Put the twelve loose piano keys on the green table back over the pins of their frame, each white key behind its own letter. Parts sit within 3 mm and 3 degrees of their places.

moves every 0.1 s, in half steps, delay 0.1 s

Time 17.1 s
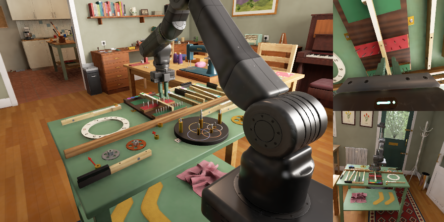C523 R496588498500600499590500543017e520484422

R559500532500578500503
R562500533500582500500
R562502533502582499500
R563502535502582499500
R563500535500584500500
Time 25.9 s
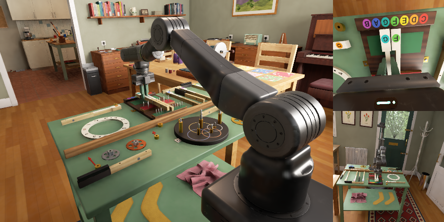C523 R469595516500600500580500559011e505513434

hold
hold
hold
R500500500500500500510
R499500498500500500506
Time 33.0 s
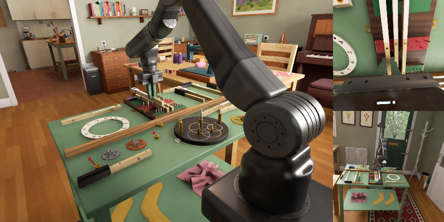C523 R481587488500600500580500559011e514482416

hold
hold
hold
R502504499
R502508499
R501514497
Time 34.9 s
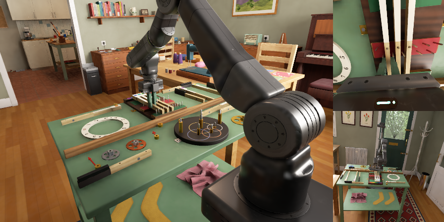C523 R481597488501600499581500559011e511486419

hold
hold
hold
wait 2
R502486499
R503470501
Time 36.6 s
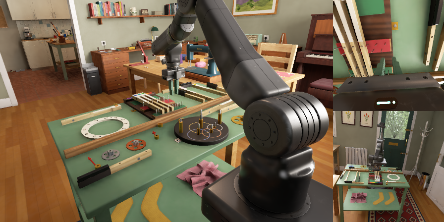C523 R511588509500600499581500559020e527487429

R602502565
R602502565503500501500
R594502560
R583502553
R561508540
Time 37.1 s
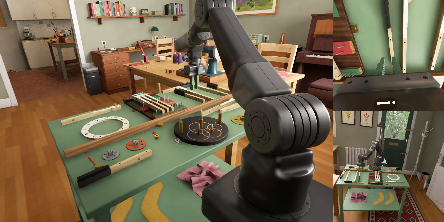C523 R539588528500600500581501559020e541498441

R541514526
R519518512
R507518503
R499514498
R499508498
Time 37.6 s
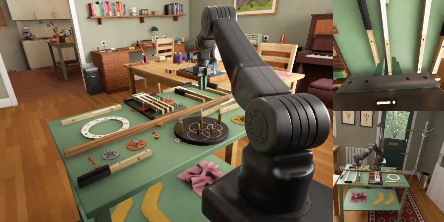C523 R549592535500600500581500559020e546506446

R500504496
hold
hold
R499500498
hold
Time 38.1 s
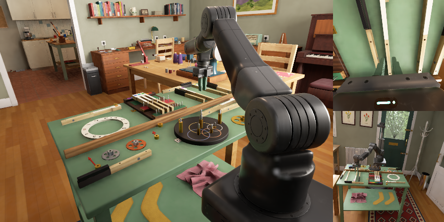C523 R549593535500600500581500559020e546506446

R498510497
R498520497
R498534497
R501542497
R501536497
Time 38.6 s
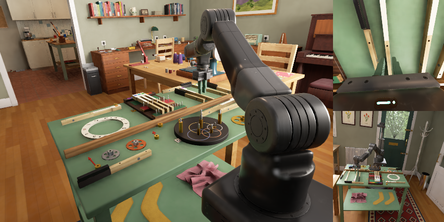C523 R549599535500600500581500559020e546508447

R499524498
R499512498
hold
hold
R501500497500498500480
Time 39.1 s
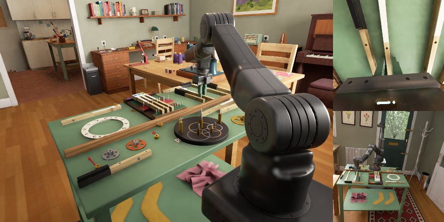C523 R549604535500600500581500559020e545511449

hold
hold
hold
hold
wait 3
R499482498
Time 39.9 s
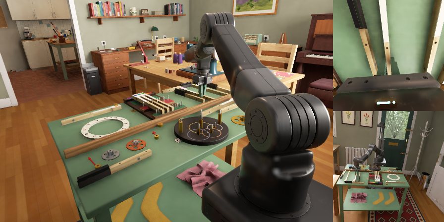C523 R549604535500600500581500559011e546511449

R498462497
R493434492
R482416485
R459426471
R438450455
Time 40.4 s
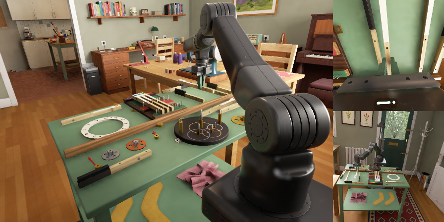C523 R546588533500600500581500559011e545503445

R416474441
R401492431
R393500426
R392500425
R394500424
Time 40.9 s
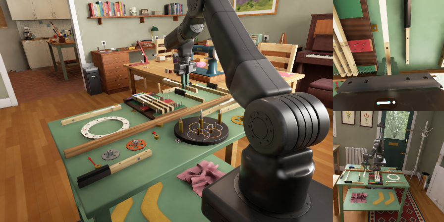C523 R520584515500600500581500559011e534489433

R395500425
R393500426
R393500426
R399502428
R407502434
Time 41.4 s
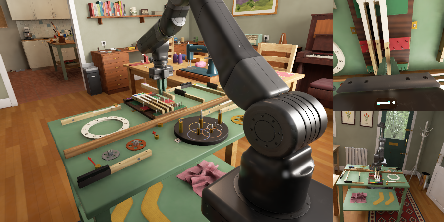C523 R491584495500600500581500559011e520482420

R427508448
R449512465
R475516482
R491518493
R501514497
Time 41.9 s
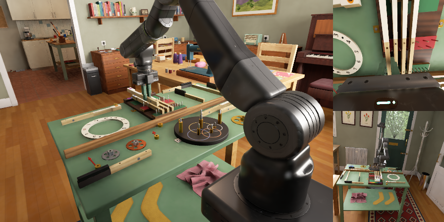C523 R476586485500600500581500559011e511481413

R501508497
R502504499
hold
hold
hold
R501504497
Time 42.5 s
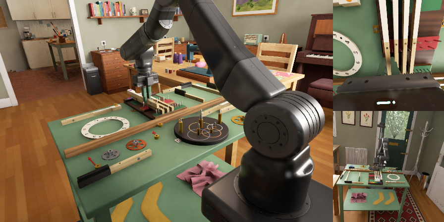C523 R475588484500600500581500559011e511482414

R502508496
R502514496
R502518499
R500522500
R501524497
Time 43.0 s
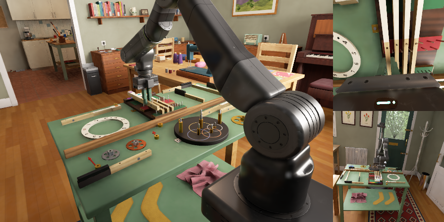C523 R476591484500600500581500559011e510483414

R502524499
R500520500500500500500
R502516499
R501510497500502500500
hold
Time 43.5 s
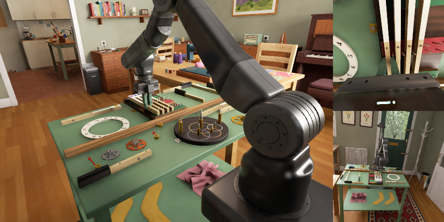C523 R476597484500600500581500559011e509486416

hold
hold
R502500499500500500510
R502500499500500500506
hold
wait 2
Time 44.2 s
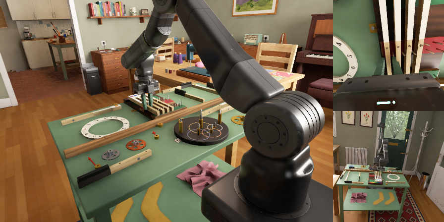C523 R476597484500600500581500559017e509486416

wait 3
R501486497
R500468496
R498460480
R495462461
R491478431
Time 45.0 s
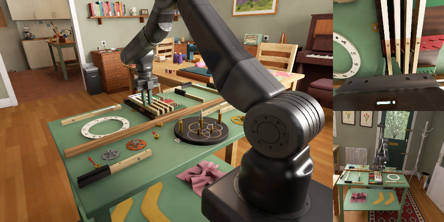C523 R475591483500600500581500559017e510482414

R486494406500498500540
R483500386500498500540
R483500378500500500540
R483500375500500500540
R482502376500498500540
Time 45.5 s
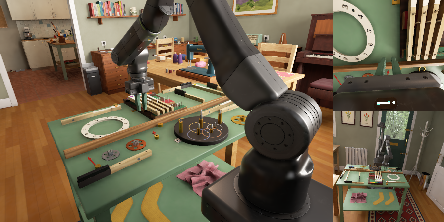C523 R471588456500600500581500559020e511471397

R481502374500498500540
R482502373498500501540
R483500375498500501500
R482500376
R482502376
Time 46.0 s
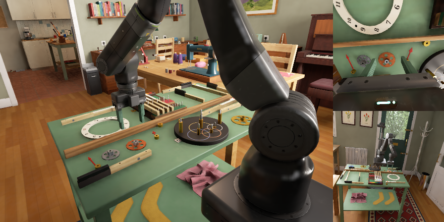C523 R466588421500600501580500560082e511462378

R483502375500498500500
R483502382
R485504393
R488510418
R492514444
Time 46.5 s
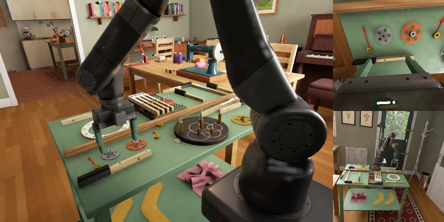C523 R461589388500600501580499560097e512459361

R495518473
R499520491498498501500
R502516499
R503510501
R503506501
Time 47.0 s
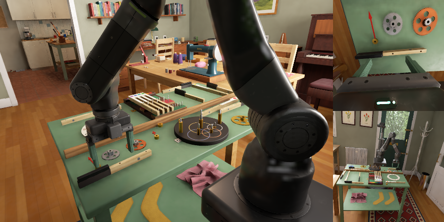C523 R460593380500600501579500561097e509460358

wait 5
R501502502
hold
R503502501
hold
R503500501
hold
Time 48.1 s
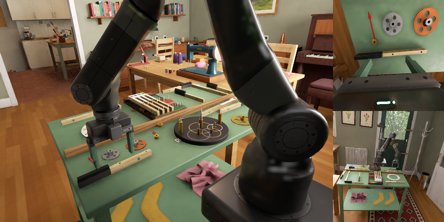C523 R460594381500600500579500561097e508460358

R499490498
R491482493
R470486481
R449498470
R444506466
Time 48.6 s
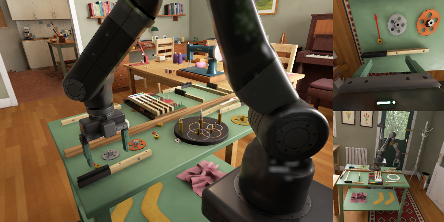C523 R455590378500600501579500561097e509460356

R452508470
R473510481
R491512493
R499510498
R500506500
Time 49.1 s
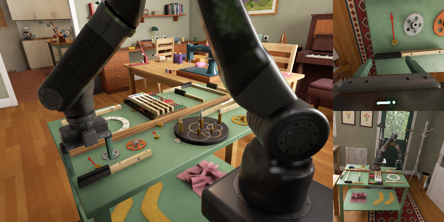C523 R447593372500600501579499561097e502464353

hold
hold
R502506499
R500514500
R500522500
R503528501
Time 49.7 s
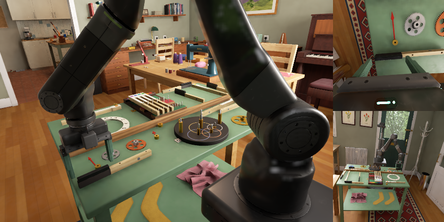C523 R446595372500600500579500561097e501465353

R503524501
R502516499
R502508499
hold
R503502501500500500460
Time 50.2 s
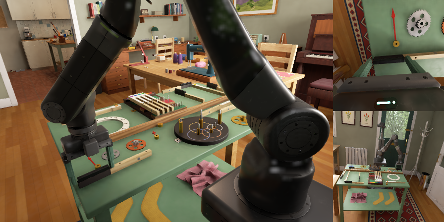C523 R446600372500600500579500561097e497467354

R503502501500500500460
R503500501498500501460
hold
R503502501500500500490
R500502500500500500490
R500500500500500500490
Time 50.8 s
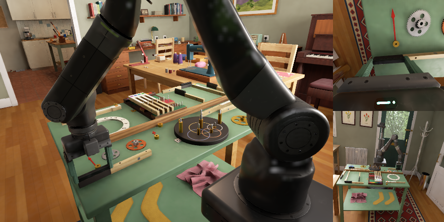C523 R446600372500600500579500561088e497467354

hold
hold
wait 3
R502484499
R503464501
R504436502
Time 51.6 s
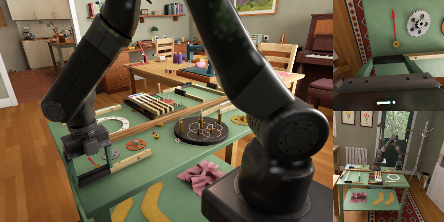C523 R446598372500600500579500561088e498466354

R504414507500502500500
R506406526500510500500
R511410549500518500500
R515428580500526500500
R519450605500534500500
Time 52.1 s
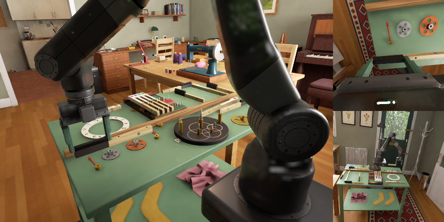C523 R447576378500600500583500555088e514457356

R522476622500540500500
R524494626501542502500
R525502627501542502500
R525502627500542500500
R523502628502542499500
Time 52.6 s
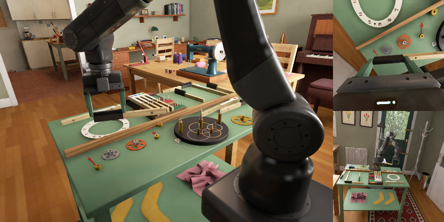C523 R453569411498600499598502521088e516458369

R523502628503542501500
R525502627501542502500
R525502627501542502500
R524502626503542501500
R524500626503542501500
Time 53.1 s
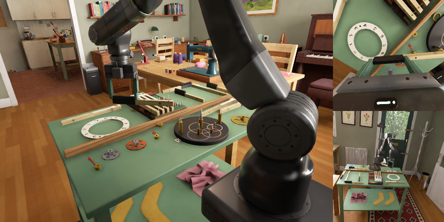C523 R459569447497600500598502480088e513464387

R524500626503542501500
R524500626501542502500
R524500626501542502500
R524502626503542501500
R522504619503540501500
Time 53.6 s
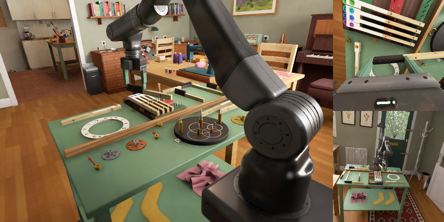C523 R465569482497600501582503442088e511477407

R521508609503538501500
R516522586503530501500
R512538558500520500500
R506550529500510500500
R502556508
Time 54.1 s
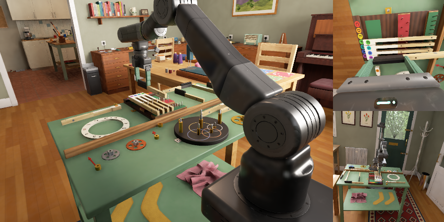C523 R469573509497600503560504420088e509495425

R502544499
R502526499
R501512497
hold
hold
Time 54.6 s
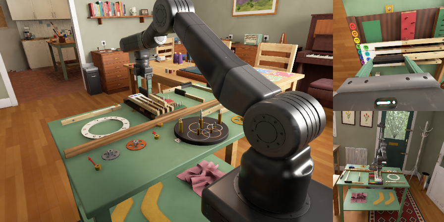C523 R470583511497600503559504419088e508499427

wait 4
R500500496
hold
R501500497
hold
hold
R501504497
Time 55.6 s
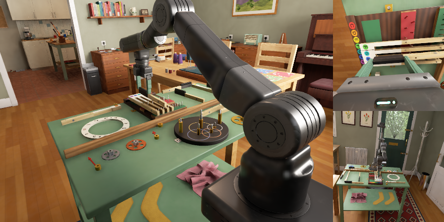C523 R469583510497600503559504419088e508499427

R499508498
R499514498
R501520497
R501522497
R499522498
